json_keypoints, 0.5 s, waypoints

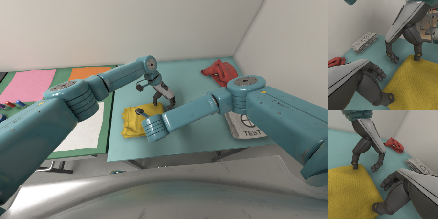R 354 -37 35, 14 21 -97, 51 -85 -11, 48, tips 15 16 125, 21 78 126, 4 79 126. L 458 -33 36, -14 21 -97, 27 95 16, 48, tips 15 -15 124, 21 -78 126, 4 -79 126. Base. Head -6 60. Camera 123 -7 578, 50 -5 -87, -11 -99 0
{"right": {"points": [337.3, -62.0, 151.3, 336.9, -7.8, 39.1, 371.1, -65.5, 31.4], "thumb": [14.6, 15.9, 124.6], "index": [20.7, 78.3, 125.8], "middle": [4.3, 78.6, 125.8]}, "left": {"points": [474.2, -57.4, 151.8, 466.8, -0.4, 41.1, 448.3, -64.8, 30.1], "thumb": [14.9, -15.3, 124.4], "index": [21.1, -77.8, 125.7], "middle": [4.1, -78.7, 125.8]}, "base": [0.0, 0.0, 0.000], "head": [-0.105, 1.049]}

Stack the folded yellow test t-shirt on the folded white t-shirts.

{"right": {"points": [338.0, -59.5, 138.3, 337.7, -5.0, 26.2, 372.0, -62.9, 18.4], "thumb": [14.7, 15.5, 124.7], "index": [20.7, 78.5, 125.8], "middle": [4.3, 78.7, 125.9]}, "left": {"points": [473.1, -56.4, 139.0, 465.8, 0.7, 28.4, 447.2, -63.9, 17.2], "thumb": [14.9, -15.7, 124.7], "index": [21.1, -78.1, 125.8], "middle": [4.1, -78.8, 125.9]}}
